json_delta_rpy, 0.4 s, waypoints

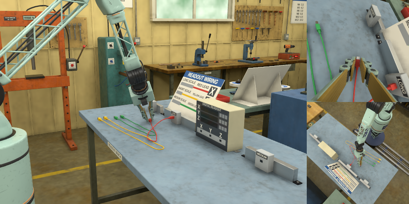R 417 -742 35, 50 -30 -81, -13 -95 27, 17. Base. Camera -1244 -380 537, 95 -22 -24, -23 -97 -1

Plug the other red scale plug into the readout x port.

{"arm": {"position": {"x": -2.5, "y": -6.9, "z": -0.7}, "rotation": {"roll": 10.7, "pitch": -1.5, "yaw": 0.2}}, "base": {"forward": 0.0, "left": -0.1, "turn_left": 0.0}}
